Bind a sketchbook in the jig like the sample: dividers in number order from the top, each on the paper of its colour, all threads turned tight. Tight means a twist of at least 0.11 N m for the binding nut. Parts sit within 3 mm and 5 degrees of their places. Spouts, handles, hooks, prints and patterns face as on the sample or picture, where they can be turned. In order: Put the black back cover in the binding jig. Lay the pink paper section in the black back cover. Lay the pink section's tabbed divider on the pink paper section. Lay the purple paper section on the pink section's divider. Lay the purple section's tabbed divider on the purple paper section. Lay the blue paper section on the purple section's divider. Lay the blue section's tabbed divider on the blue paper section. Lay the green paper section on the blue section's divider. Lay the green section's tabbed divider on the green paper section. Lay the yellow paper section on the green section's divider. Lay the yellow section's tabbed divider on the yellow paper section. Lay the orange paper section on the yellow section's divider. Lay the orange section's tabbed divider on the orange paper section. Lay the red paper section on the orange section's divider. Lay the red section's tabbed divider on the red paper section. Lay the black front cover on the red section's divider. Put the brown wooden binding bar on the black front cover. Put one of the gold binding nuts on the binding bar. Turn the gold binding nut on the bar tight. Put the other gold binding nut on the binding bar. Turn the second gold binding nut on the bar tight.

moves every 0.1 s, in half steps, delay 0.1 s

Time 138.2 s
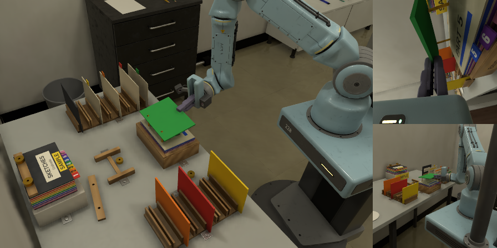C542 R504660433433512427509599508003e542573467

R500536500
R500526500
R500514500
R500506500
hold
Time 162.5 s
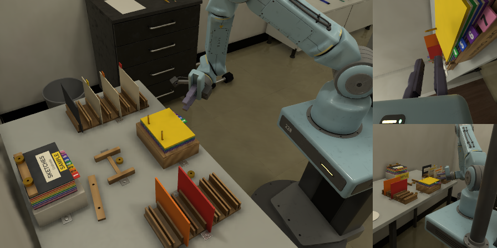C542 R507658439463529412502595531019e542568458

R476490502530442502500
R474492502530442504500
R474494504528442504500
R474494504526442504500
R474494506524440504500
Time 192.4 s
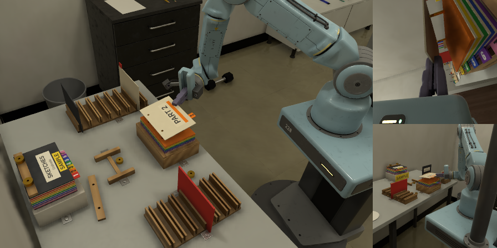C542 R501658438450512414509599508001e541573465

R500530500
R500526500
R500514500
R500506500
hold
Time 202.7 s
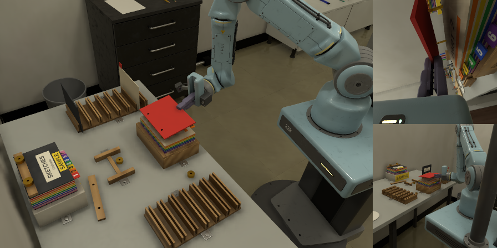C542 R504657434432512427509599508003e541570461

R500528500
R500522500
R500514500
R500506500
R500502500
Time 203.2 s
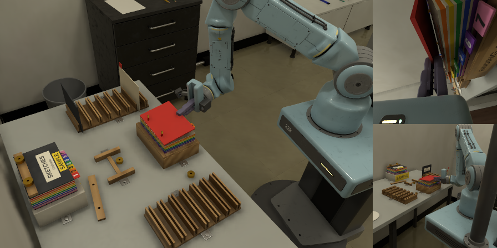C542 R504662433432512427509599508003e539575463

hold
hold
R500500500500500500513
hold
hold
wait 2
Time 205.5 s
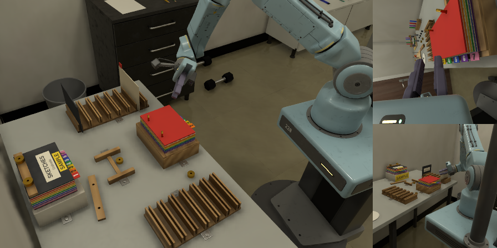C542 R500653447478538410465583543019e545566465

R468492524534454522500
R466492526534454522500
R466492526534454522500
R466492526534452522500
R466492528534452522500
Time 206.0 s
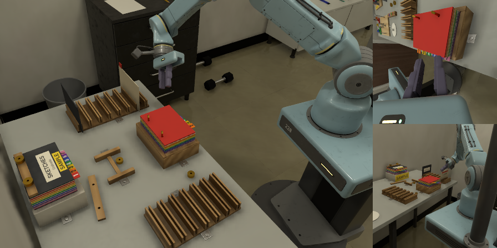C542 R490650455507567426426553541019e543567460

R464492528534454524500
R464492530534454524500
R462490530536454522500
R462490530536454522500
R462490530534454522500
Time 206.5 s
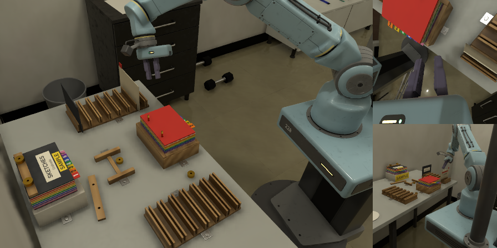C542 R480648463516590459404524515019e540569455

R460490530534454522500
R460490530536454522500
R460488530536452524500
R458488530534454524500
R458488530534454522500
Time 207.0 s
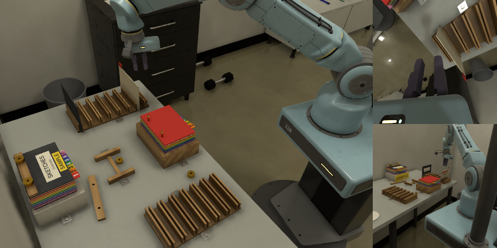C542 R470645471508599493402506479019e539569449

R458490526534456522500
R462494526532460522500
R472512520524468516500
R482538512514480510500
R492560506506492506500
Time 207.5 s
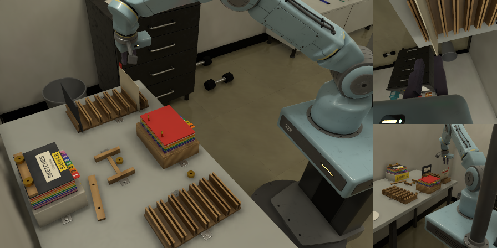C542 R460647477487597520416500445019e539569444

R500568504502498502500
R504562502
R506542504
R508524504
R504510502
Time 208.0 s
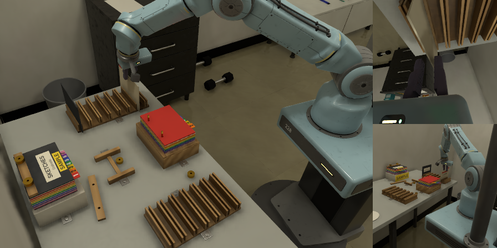C542 R461660478486597521417500444019e536574444

R502504500
hold
hold
hold
R498500500500500500481
hold
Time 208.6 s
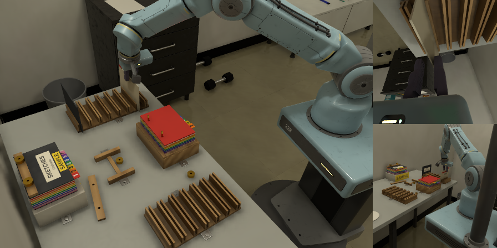C542 R461661478486597521417500444018e536574444

hold
hold
hold
hold
R500490500
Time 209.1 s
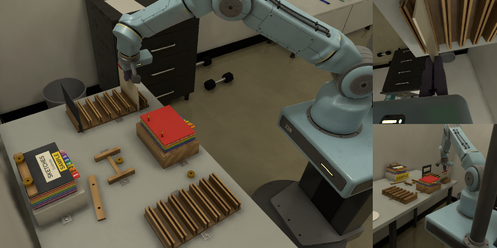C542 R461661479486597521417500444001e536574444

R500472500
R500442500
R500410500
R500390498
R500382500502498500500
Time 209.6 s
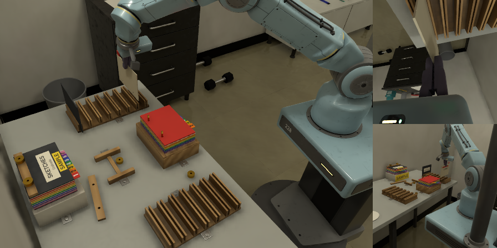C542 R461642478486597521417500444001e541565443

R502396498506492500500
R506420494510480502500
R512452490518466502500
R518480486526454502500
R518498482528446504500
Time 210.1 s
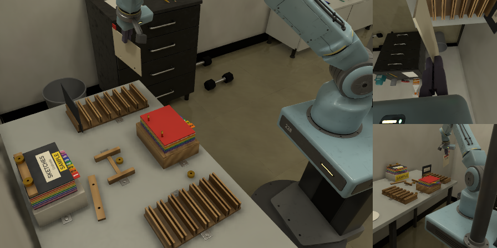C542 R463624477480594528429506430001e547556441

R518502480528440506500
R520502480526440506500
R520502478524440508500
R520502478522440508500
R520502478520440508500
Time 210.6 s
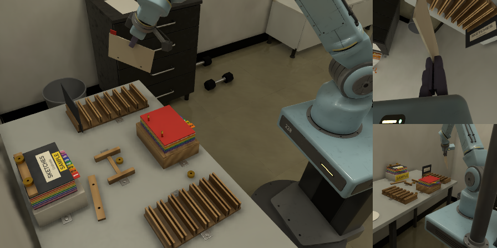C542 R469625471454583532482527405001e561542437

R520502476520438510500
R522502474518438512500
R524504472514438512500
R524504470514438512500
R524504470512438516500
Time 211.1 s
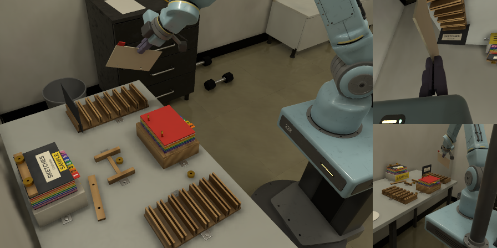C542 R475626464433573512533544416001e570536448

R528506466510438518500
R530506466508438520500
R530508464506440522500
R532512464506440526500
R536516462504442530500
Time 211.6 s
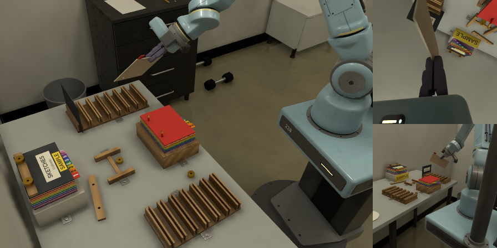C542 R483628454423559475563561451001e576537467

R538526460504446534500
R540536462506448540500
R540546462508452544500
R542554462508456546500
R542560462512460550500
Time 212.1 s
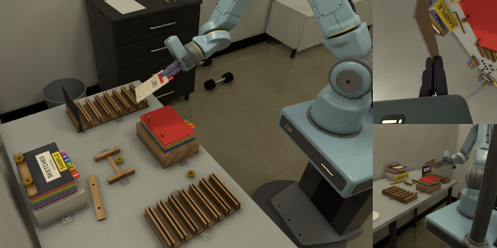C542 R495639443426534441550586487001e568549480

R542560462514466552500
R538558464516474548500
R532554472516480540500
R522544480512486528500
R510530490506492514500
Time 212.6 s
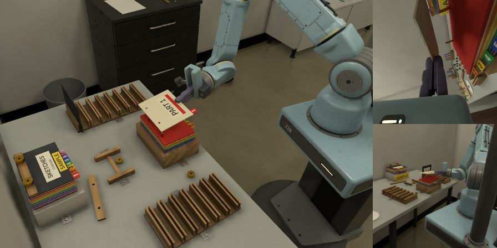C542 R504654434433515428513599508001e556569488

R504516496
hold
hold
hold
R500504500502502502500
R500508500
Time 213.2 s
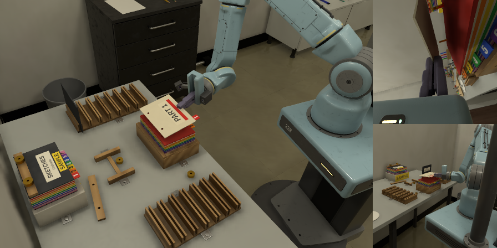C542 R504656434433514427511599509001e554571489

R500510500
R498514502
R500522500
R500526500
R500520500
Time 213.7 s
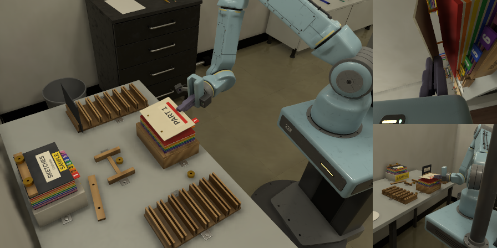C542 R504661434433514427511599510001e552576490

R500512500
hold
hold
hold
R500500500500500500513
hold
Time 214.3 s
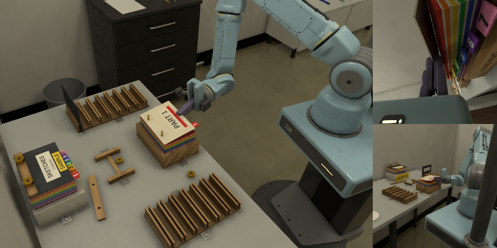C542 R504663434433515427511599510001e552577490

hold
hold
hold
hold
R504500502
R508500506
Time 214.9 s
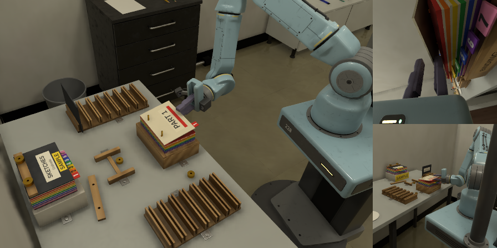C542 R505663434433515427511599510019e552577490

R518498514
R528496520
R526486522498502498500
R514474520496508496500
R488468512490518490500
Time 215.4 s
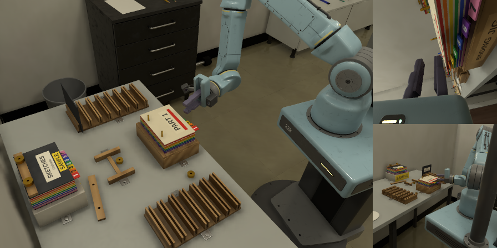C542 R510660439431514429512599508019e556574494

R458466506482530482500
R434468502478542478500
R422472500476552476500
R420474498474556478500
R422474500476556480500
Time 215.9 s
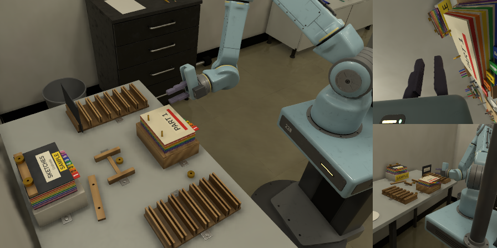C542 R493651439411517458528594479019e557568489

R424476500478554484500
R426476500478554488500
R426476502476556490500e470482426
R426474500476558494500e466482412
R424472498474560498500
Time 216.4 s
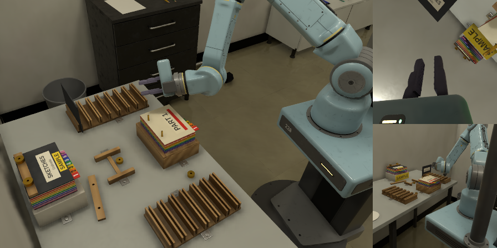C542 R472644440403523503518581445019e550564473

R426472500472560500500
R430476500472558502500
R434480496470556506500e466524444
R436486496468554508500e464536450
R436498498466554508500e462546450
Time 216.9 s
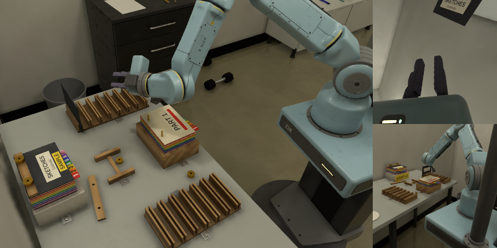C542 R453638439415527545478561424019e541568457

R436508496464552510500e460556450
R436516496460552512500e458566450
R440520496460548512500e460572452
R444520494462544512500e468572454
R450516494464540512500e472572456
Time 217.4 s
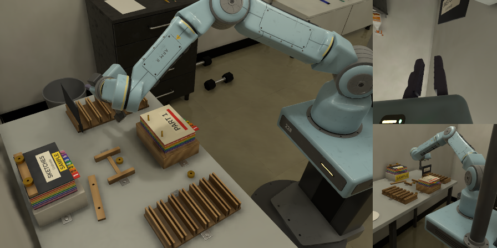C542 R438641438436539566441531425019e532582446

R456516494466534512500
R462516496470526510500
R466516496474522508500
R472530496478520506500
R478548498484514504500
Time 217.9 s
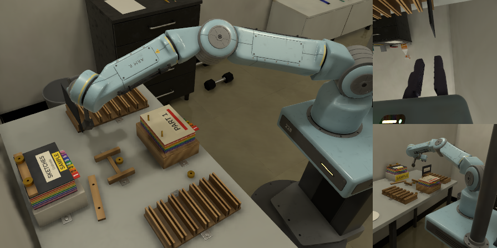C542 R426647437452556568419503441019e526605431

R488556500492508504500
R498560502
R506548504500500500500
R508528506
R506512506
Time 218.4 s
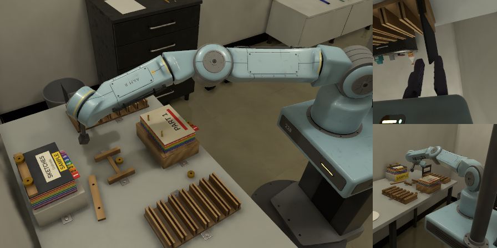C542 R426660437454558568417499444019e525614429

R502506502
hold
R500500500
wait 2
R500500500500500500481
hold
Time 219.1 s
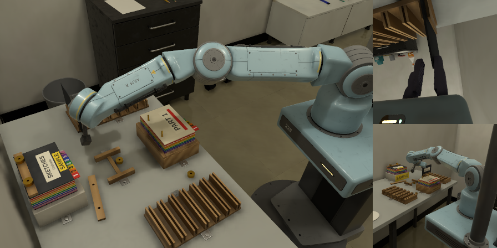C542 R426661438454558568417499444019e525614430

hold
hold
hold
hold
hold
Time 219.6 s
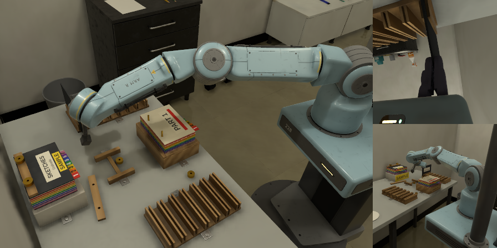C542 R426661438454558568417499444002e525614430

R504488492
R510470484
R520442468
R530420452
R534404448
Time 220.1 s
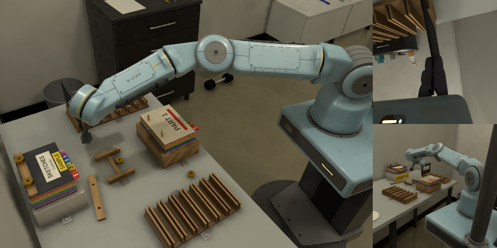C542 R429655434454558568417500444002e525607431

R532398456
R526410474508492500500
R522428494516482502500e520432528
R522456510526472502500e522438546
R524480516532462502500
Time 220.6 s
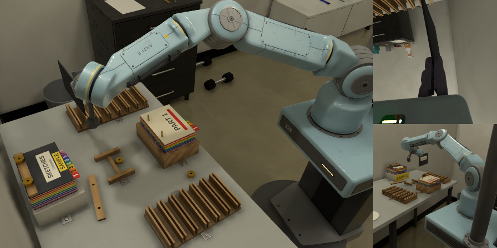C542 R437629425447552567423504437002e532583436

R528496516536456504500
R532502518536452504500
R534504516536448502500e530456562
R536504516536444502500e530462568
R538506514534442504500e532466570
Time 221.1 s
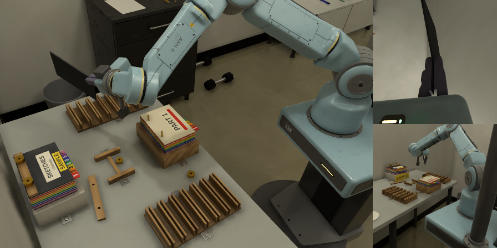C542 R446629430419529551457529415002e540569452

R538506512532442504500e534472570
R536506512528442504500e534480570
R534504512524444506500e534486572
R534504510522446508500e532502582
R534506508520450510500e532510582
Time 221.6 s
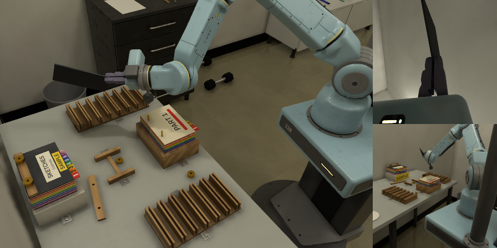C542 R456630433402516507503553415002e549564472

R534504510516450510500e532510572
R532502508514452510500e532510566
R530504508514456512500
R530504508512456512500
R530502510512456514500
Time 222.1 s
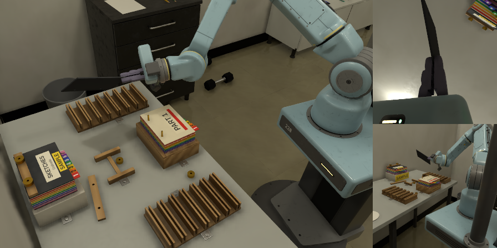C542 R466632436407510465532567433002e558567489

R530502512512458516500e516512532
R530504510510456518500e506502510
R536506510512452520500e500502500
R542510512514448524500e498514510
R546512514516444528500e496528520
